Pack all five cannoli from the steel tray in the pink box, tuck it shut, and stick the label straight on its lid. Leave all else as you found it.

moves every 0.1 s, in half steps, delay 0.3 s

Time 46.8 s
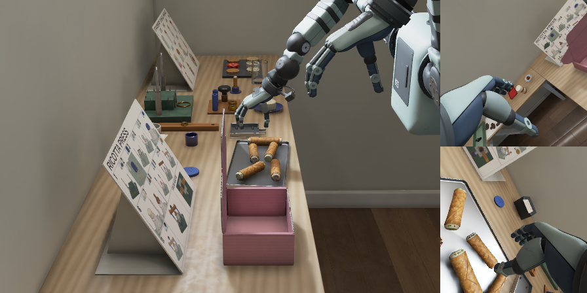C523 R523672697500599512400500495054t513506605i518572606m503573605r490573602e593573715 L545574480500600501600500497080t513510603i518411604m503411605r489410602e594521533

R501522496500498500500t500503500i500498500m500498500
R501522496t499500500i500499500m500499500
R502524494499498502500t500499500r500499500
R501524496t500504500i500497500m500498500
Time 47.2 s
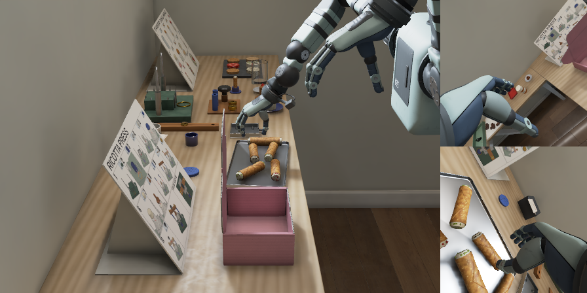C523 R523677696500599512400501494047t513510605i518570606m503569605r490569602e589576715 L545574480500600501600500497080t513510603i518411604m503411605r489410602e594521533

R501524496500498500500t500501500i500499500m500499500
R503524497t500502500i500499500m500499500
R503524499t500499500
R501524498e490520498
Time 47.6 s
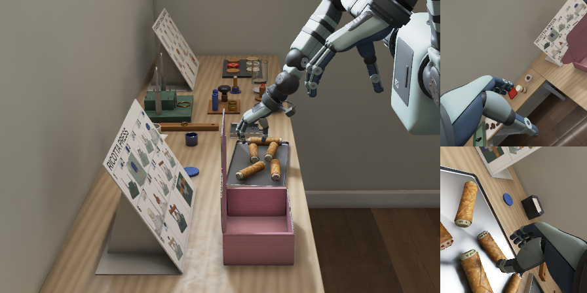C523 R523683696499599512400500492044t513512605i518568606m503568605r490568602e586579714 L545574480500600501600500497080t513510603i518411604m503411605r489410602e594521533

R501526498e488524498
R503526499t500499500e483518494
R503524497
R503516499
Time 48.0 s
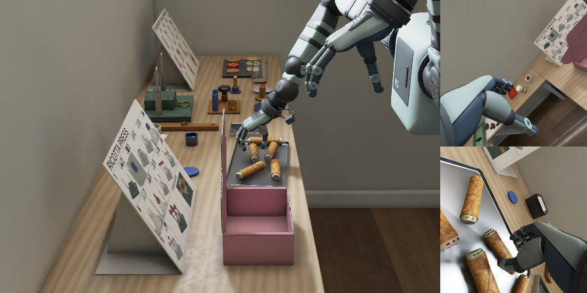C523 R523689695500599512400501492044t513512605i518568606m503568605r490568602e583583713 L545574480500600501600500497080t513510603i518411604m503411605r489410602e594521533

hold
hold
Rt500501500i500499500m500498500r500499500
Rt500505500i500495500m500495500r500495500
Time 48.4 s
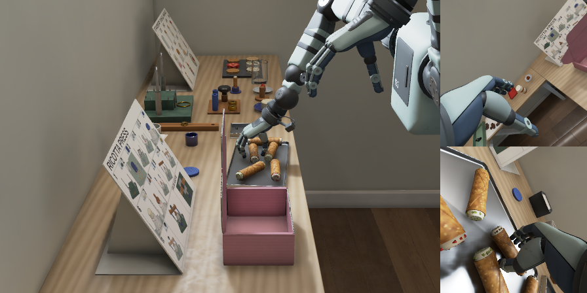C523 R523693695500599512400501492044t512511605i518568606m503568605r490568602e581585712 L545574480500600501600500497080t513510603i518411604m503411605r489410602e594521533

Rt500508500i500492500m500492500r500492500
Rt500511500i500490500m500490500r500490500
Rt500511500i500489500m500489500r500489500
Rt500504500i500494500m500495500r500495500
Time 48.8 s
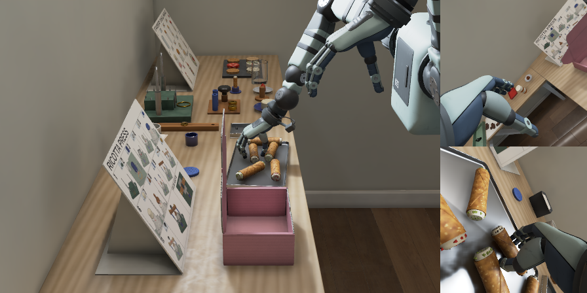C523 R523693695500599512400501492035t513515605i518563606m503563605r490564602e581585712 L545574480500600501600500497080t513510603i518411604m503411605r489410602e594521533

Ri500498499m500499499r500495500
Rt501506498i500497499r500496500
Rt501511497i500495499m500499499
Rt501513496i500494498m500497499r500497499
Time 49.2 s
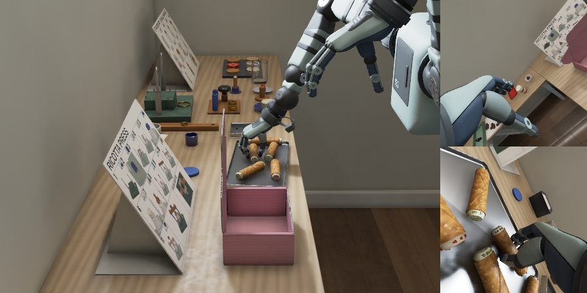C523 R523693695500599512400501492023t513520605i518556606m503556606r490555603e581585712 L545574480500600501600500497080t513510603i518411604m503411605r489410602e594521533

Rt500511497r500497499
Ri500493498m500496499
hold
hold
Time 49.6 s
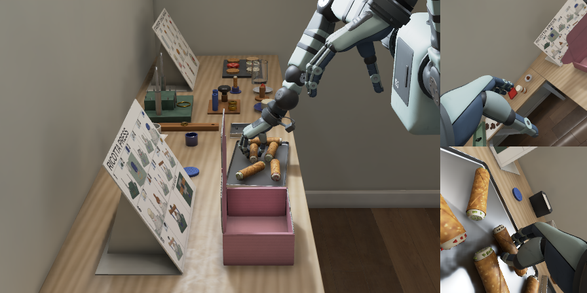C523 R523693695500599512400501492019t514524604i518555605m503555605r489553603e581585712 L545574480500600501600500497080t513510603i518411604m503411605r489410602e594521533

Rt499510498r500497499
hold
R503496499
hold
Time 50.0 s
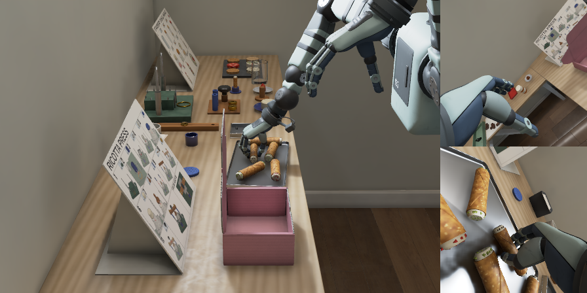C523 R523693695500599512400501492018t513524604i518554605m503554605r489552602e581585712 L545574480500600501600500497080t513510603i518411604m503411605r489410602e594521533

hold
hold
R503478497502498501500
R503458491502496501500
R506440477500490500500
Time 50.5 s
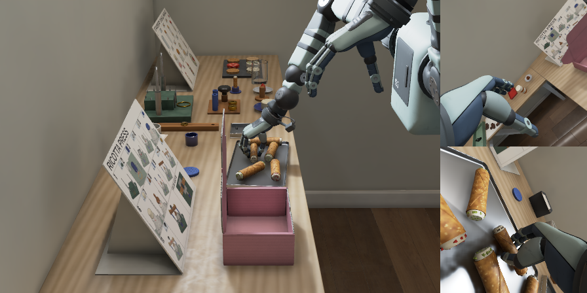C523 R523693695500599512400501492017t513524604i518554605m503554605r489552602e581585712 L545574480500600501600500497080t513510603i518411604m503411605r489410602e594521533

R510430461501482498500
R511436445503472497500
R512448432503466497500e503466492
R513460424501464496500e493472489
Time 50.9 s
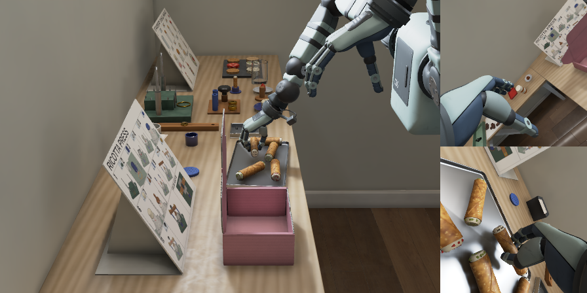C523 R524685693499599512401500488017t513524604i518554605m503554605r489552602e585580714 L545574480500600501600500497080t513510603i518411604m503411605r489410602e594521533

R513468422501464496500
R515472418503466497500
R516476414503466497500
R518480409503466497500
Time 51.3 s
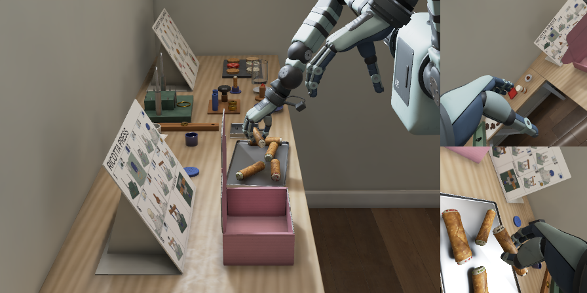C523 R527673677497599514408503461017t513524604i518554605m503554605r489552602e586571712 L545574480500600501600500497080t513510603i518411604m503411605r489410602e594521533

R519484405503466497500
R519490399503466497500
R519496394502466494500e437488439
R512498396504466495500
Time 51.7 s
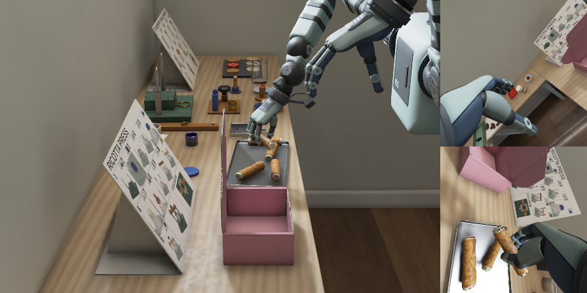C523 R530668658496599516421506439017t513524604i518554605m503554605r489552602e576564703 L545574480500600501600500497080t513510603i518411604m503411605r489410602e594521533

R505496398503466497500
R497496403503466497500
R490496409503466497500
R484494415503464497500
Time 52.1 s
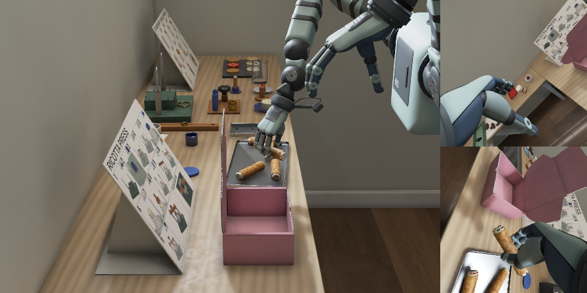C523 R533667635495598518440511420017t513524604i518554605m503554605r489552602e562561687 L545574480500600501600500497080t513510603i518411604m503411605r489410602e594521533

R478494420503464497500
R473494422505466498500
R468498425505466498500
R466520430505466498500
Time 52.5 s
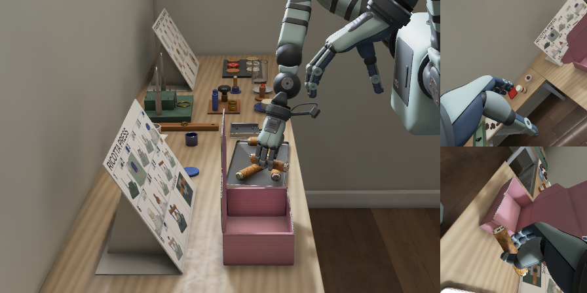C523 R529666616492598519464515408017t513524604i518554605m503554605r489552602e553560670 L545574480500600501600500497080t513510603i518411604m503411605r489410602e594521533

R467546437503470499500t498510497r501497499
R476570453503478499500e470572447
R487584472502486501500
R496576488499492502500
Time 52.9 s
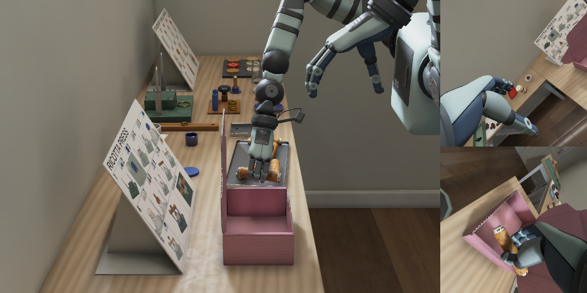C523 R522670600490597521489520403017t513524604i518554605m503554605r489552602e547566653 L545574480500600501600500497080t513510603i518411604m503411605r489410602e594521533

R499560497499496502500
R502544501
R502532501
R502516501
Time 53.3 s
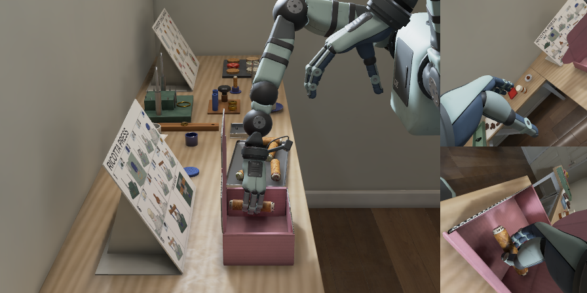C523 R518687594488597521499521402017t512524604i518554605m503554605r490552602e543581647 L545574480500600501600500497080t513510603i518411604m503411605r489410602e595521533

hold
R501498503
Rt500509497i499495499
hold
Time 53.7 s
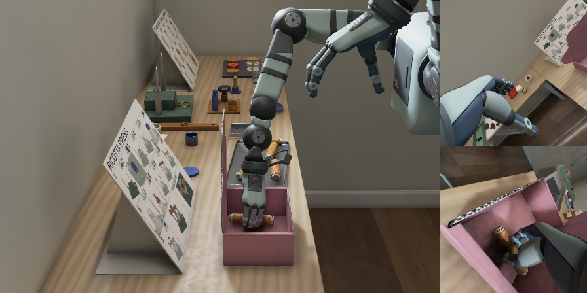C523 R518693594488597521499521402017t512524604i518554605m503554605r490552602e543585646 L545574480500600501600500497080t513510603i518411604m503411605r489410602e595521533

hold
R501498503
R502498505
hold
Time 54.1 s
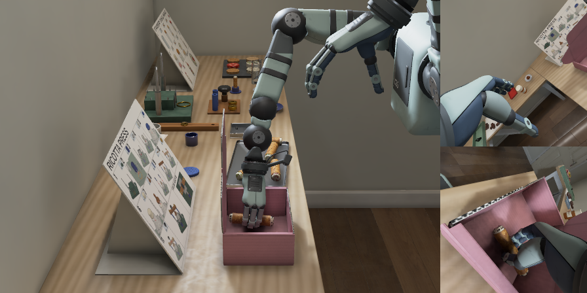C523 R518693594488597521499521402017t512524604i517554605m503554605r490552602e543585646 L545574480500600501600500497080t513510603i518411604m503411605r489410602e595521533

hold
R502498501
hold
Rt500505499i500497499m500499500r500498499
Rt499500500i500499500m500499500r500499500
Rt500499500i500501500m500501500r500501500
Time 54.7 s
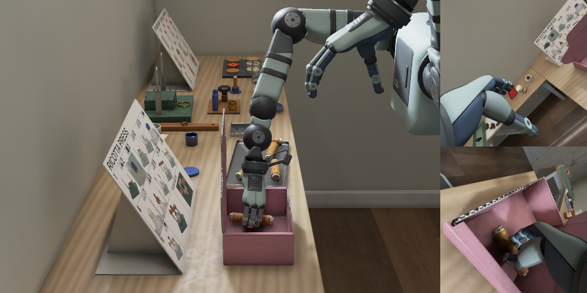C523 R518692594488597521499521402017t512524604i517554605m503554605r490552602e543584646 L545574480500600501600500497080t513510603i518411604m503411605r489410602e595521533

hold
Rt500500499i500501500m500502500r500502500
Ri500502500
Rt500497500i500504500m500504500r500504500
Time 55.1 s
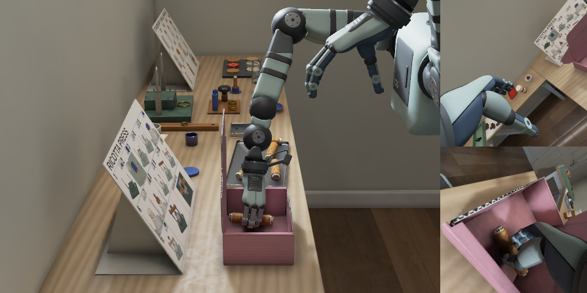C523 R518692594488597521499521402021t512522604i517555605m503555605r490553602e543585646 L545574480500600501600500497080t513510603i518411604m503411605r489410602e595521533

Rt500496500
hold
Rt500499500i500501500r500502500
R501482503i500501500m500501500r500504500
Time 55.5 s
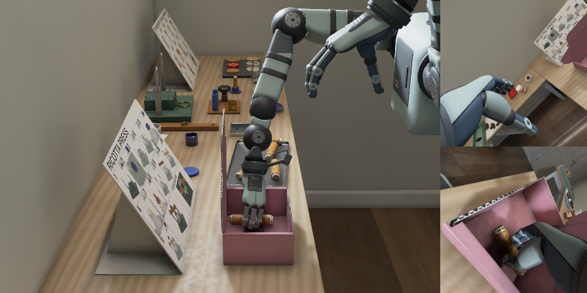C523 R518692594488597521499521402027t512520604i517559605m503558605r490557602e543585646 L545574480500600501600500497080t513510603i518411604m503411605r489410602e595521533

R503452503t500500501m500501500
R505422510t500496501i500504500m500505500r500506500
R504404518t500493501i500507500m500508501r500508500e516428531
R507402534m500507500
